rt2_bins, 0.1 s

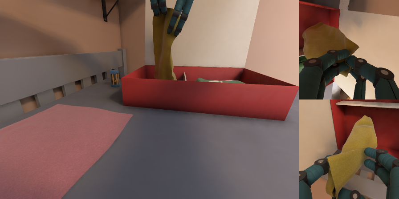R 678 0 1026, 37 32 -87, -93 3 -38, 52, tips 0 -34 145, 12 35 146, -12 35 146. L 679 45 1073, 69 -13 -71, 72 4 69, 0, tips 0 5 143, 12 -8 145, -12 -5 145. Base. Head 8 22. Camera 190 13 965, 92 13 -37, 14 -99 0

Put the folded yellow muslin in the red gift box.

0 127 127 129 128 128 127 225 128 133 126 128 124 127 128 124 127 128 128 128 128 128 128 255 128 128 128 128 128 128 128 128 128 128 128 128 128 128
